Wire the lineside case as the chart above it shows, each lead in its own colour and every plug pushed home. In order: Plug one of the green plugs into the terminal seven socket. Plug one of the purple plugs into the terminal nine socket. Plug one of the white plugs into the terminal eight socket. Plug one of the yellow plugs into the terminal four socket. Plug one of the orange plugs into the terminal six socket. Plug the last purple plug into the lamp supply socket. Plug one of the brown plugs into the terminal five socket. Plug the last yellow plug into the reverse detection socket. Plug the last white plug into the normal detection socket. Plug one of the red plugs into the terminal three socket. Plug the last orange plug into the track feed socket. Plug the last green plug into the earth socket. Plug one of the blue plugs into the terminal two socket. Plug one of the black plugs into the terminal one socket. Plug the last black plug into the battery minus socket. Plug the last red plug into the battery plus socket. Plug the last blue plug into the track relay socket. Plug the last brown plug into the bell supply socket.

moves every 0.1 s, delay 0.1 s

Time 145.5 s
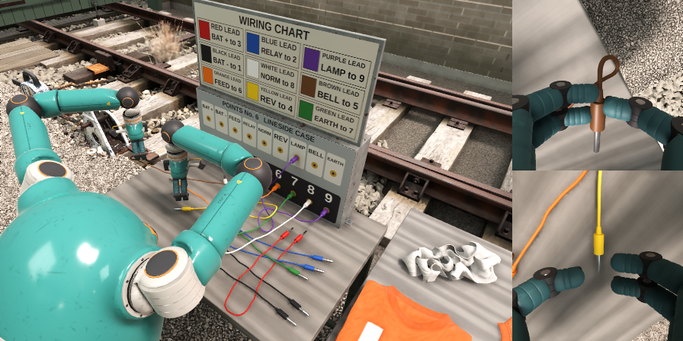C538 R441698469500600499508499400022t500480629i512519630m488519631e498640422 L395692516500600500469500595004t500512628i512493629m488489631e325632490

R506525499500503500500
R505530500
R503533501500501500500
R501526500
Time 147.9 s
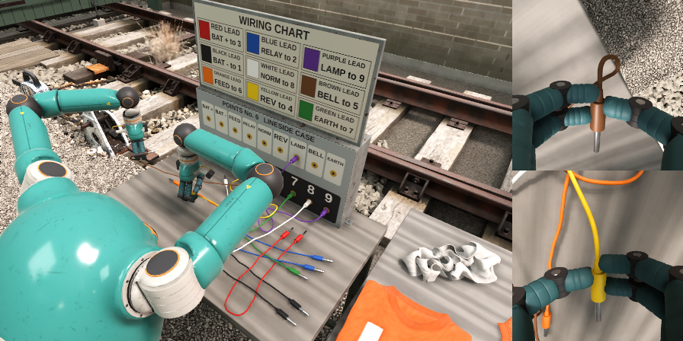C538 R452695467499600500453499412005t500489628i512509630m488512630e507639417 L395692516500600500469500595004t500512628i512493629m488489631e325632490

R529468496500529500500e516478484
R531469496500528500500
R533471496500527500500
R535473496499528500500
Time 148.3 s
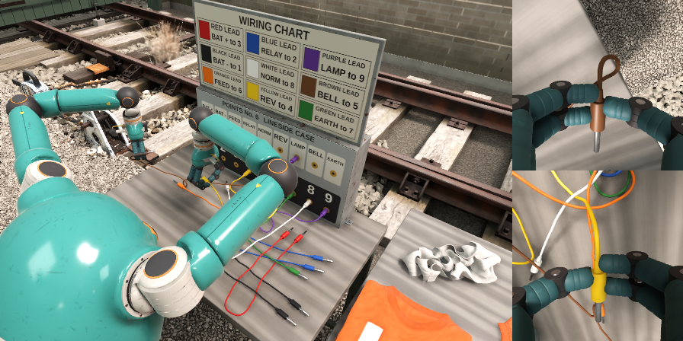C538 R464682466499600500423499436005t500489628i512509630m488512630e513632411 L395692516500600500469500595004t500512628i512493629m488489631e325632490

R536475497499528500500
R538477498500528499500
R538479499500528499500
R538482501500529499500e508489486
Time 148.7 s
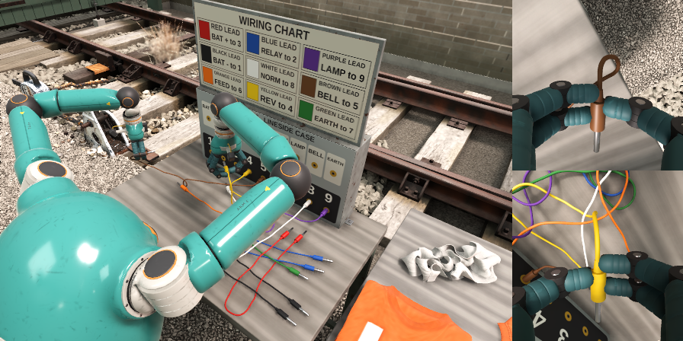C538 R480672465499600500403499474005t500489628i512509630m488512630e519627403 L395692516500600500469500595004t500512628i512493629m488489631e325632490

R537484502500530500500e506489488
R536487504500530500500e505492489
R535491506500530499500e502495495
R531497509500531499500e500497498
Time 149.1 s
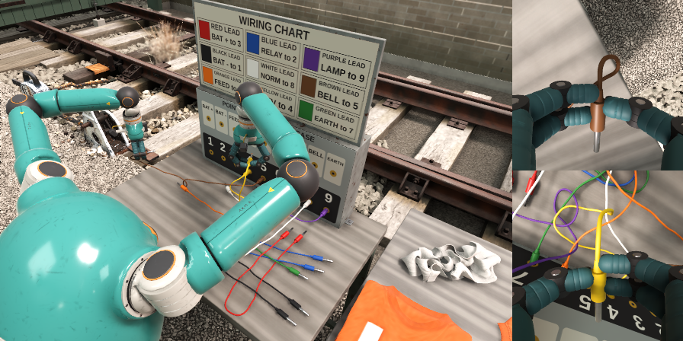C538 R498665466499600500403499525005t500489628i512509630m488512630e522622397 L395692516500600500469500595004t500512628i512493629m488489631e325632490

R528500512500531499500
R521503512500525499500
R513505510500517500500
R506505506500509500500
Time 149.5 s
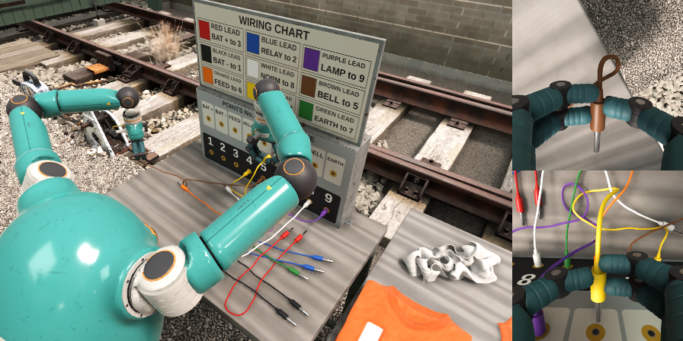C538 R508666471500600500418500558005t500489628i512509630m488512630e521622398 L395692516500600500469500595004t500512628i512493629m488489631e325632490

R502502502
hold
hold
R504500505500497500500
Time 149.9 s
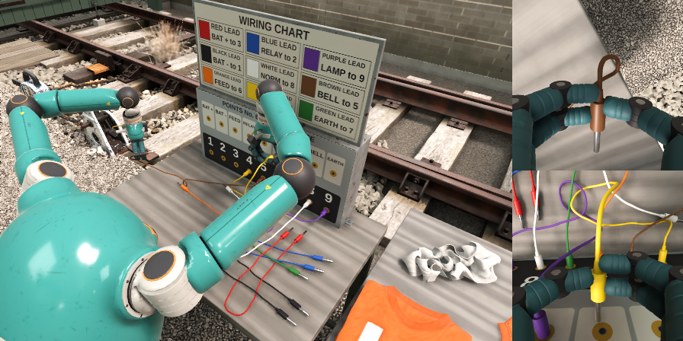C538 R509666472500600500421500562005t500489628i512509630m488512630e520623399 L395692516500600500469500595004t500512628i512493629m488489631e325632490

R508500510500495500500
R507502511
R507502510
R507501510502500498500
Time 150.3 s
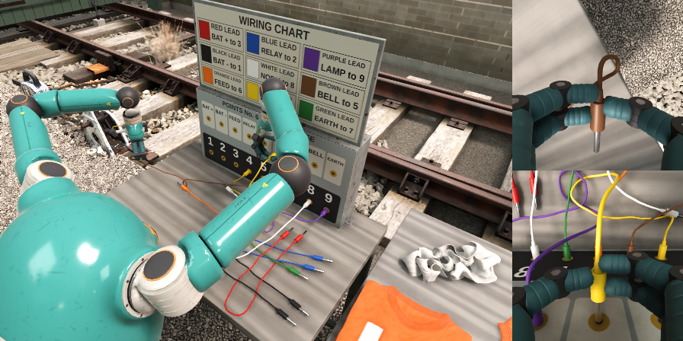C538 R512667476500600500419500558005t500489628i512509630m488512630e518624403 L395692517500600500469500595004t500512628i512493629m488489631e325632490

R508499510505500497500
R509499511506500496500
R511500513506500495500
R511500514i500480487m500477486
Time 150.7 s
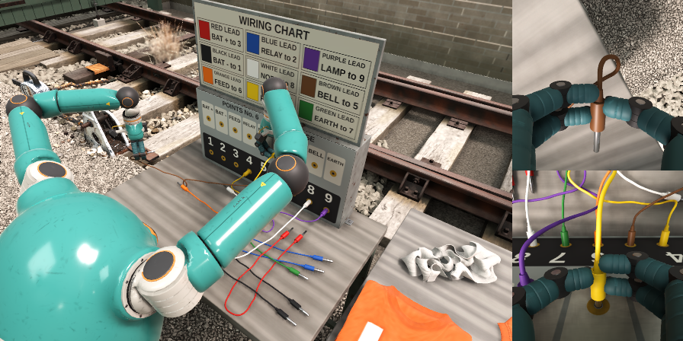C538 R515667480506600507419501558005t500489628i512509629m488511630e517624404 L395692516500600500469500595004t500512628i512493629m488489631e325632490

R511501513502500499500
R508501510
R506501507
R504502505t500524481
